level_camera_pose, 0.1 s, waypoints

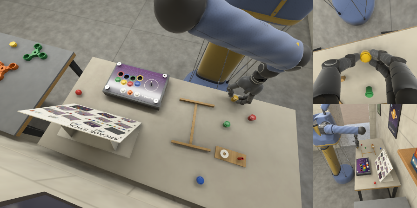R 443 727 354, -1 100 0, 82 1 -58, 24, tips 0 -24 176, 15 23 178, -15 23 178. Base. Camera 765, -1 92 40, 100 1 0
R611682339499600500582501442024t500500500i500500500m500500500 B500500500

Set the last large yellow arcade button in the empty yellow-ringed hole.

R611675338499600500581501442010t500506498i500494498m500494498
